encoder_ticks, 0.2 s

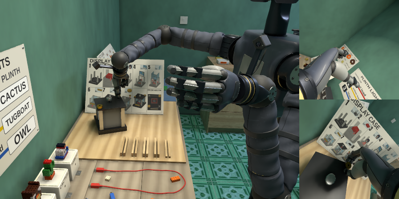R joints 97 41 -109 85 71 -103 137, 573 -344 153, 0 0 -100, -8 -100 0, 23, tips 14 28 125, 23 66 125, 6 65 125, -10 42 56, -22 42 51. L joints 24 19 16 140 -1 -64 95, 517 364 481, 95 -28 14, -25 -95 -21, 96, tips 15 12 123, 21 -106 124, 4 -106 125, -13 -107 122, -28 -104 102. Torso joints 697. Base. Camera 643 765 608, -19 -90 -40, -98 19 3
3149,2515,806,3018,2861,871,3607,23,14,28,125,23,66,125,6,65,125,-10,42,56,-22,42,51,2320,2263,2232,3639,2041,1318,3132,96,15,12,123,21,-106,124,4,-106,125,-13,-107,122,-28,-104,102,697,0,0,2048

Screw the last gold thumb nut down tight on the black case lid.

3167,2586,788,3138,2757,975,3434,29,15,24,125,23,69,125,6,69,125,-10,42,59,-22,42,51,2315,2261,2233,3640,2039,1322,3132,96,15,12,123,21,-106,124,4,-106,125,-13,-107,122,-28,-104,102,699,0,0,2048
